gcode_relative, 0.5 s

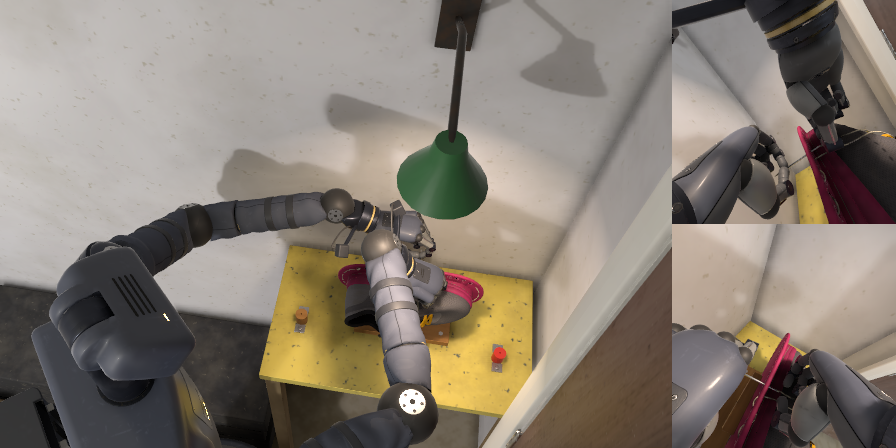R 622 52 216, 2 19 -98, 76 -65 -10, 6, tips 17 32 107, 18 62 108, 7 44 74, -10 41 66, -21 39 60. L 673 109 215, 38 -39 -84, -65 53 -55, 0, tips 18 -40 106, 19 -51 108, 6 -44 69, -10 -41 61, -22 -40 55. Base. Camera 119 -448 1487, 28 47 -83, 87 -50 1

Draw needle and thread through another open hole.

T1 G91 G1 X9.3 Y-6.9 Z9.6 A-6.1 B-2.1 C1.4 S6.1
T2 G91 G1 X30.2 Y15.4 Z5.3
